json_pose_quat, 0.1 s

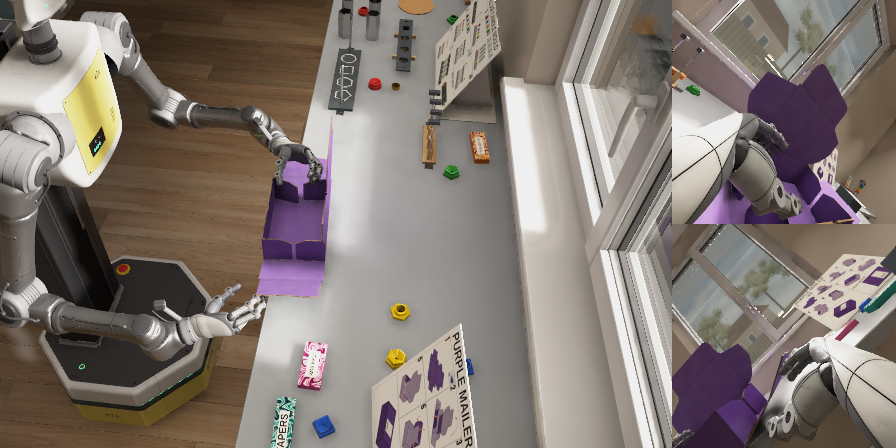R 500 -240 814, 50 86 3, 82 -49 29, 63, tips 12 11 134, 25 91 135, 6 90 135, -11 43 71. L 564 98 878, 5 -99 -9, -97 -3 -24, 71, tips 12 -9 135, 25 -95 135, 6 -96 135, -10 -97 131. Base. Camera 784 -1111 2056, -6 67 -74, 99 11 2
{"right": {"position": [0.500, -0.240, 0.814], "rotation": [0.262, -0.544, -0.432, -0.670], "gripper": 0.063, "thumb": [0.012, 0.011, 0.134], "index": [0.025, 0.091, 0.135], "middle": [0.006, 0.090, 0.135], "ring": [-0.011, 0.043, 0.071]}, "left": {"position": [0.564, 0.098, 0.878], "rotation": [0.401, 0.471, -0.569, 0.542], "gripper": 0.071, "thumb": [0.012, -0.009, 0.135], "index": [0.025, -0.095, 0.135], "middle": [0.006, -0.096, 0.135], "ring": [-0.010, -0.097, 0.131]}, "base": [0.000, 0.000, 0.000]}

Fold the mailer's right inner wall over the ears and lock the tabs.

{"right": {"position": [0.504, -0.237, 0.823], "rotation": [0.225, -0.509, -0.497, -0.666], "index": [0.026, 0.091, 0.135]}, "left": {"position": [0.564, 0.096, 0.875], "rotation": [0.401, 0.469, -0.568, 0.545], "gripper": 0.074, "thumb": [0.011, -0.005, 0.134], "middle": [0.006, -0.097, 0.135], "ring": [-0.011, -0.097, 0.132]}}
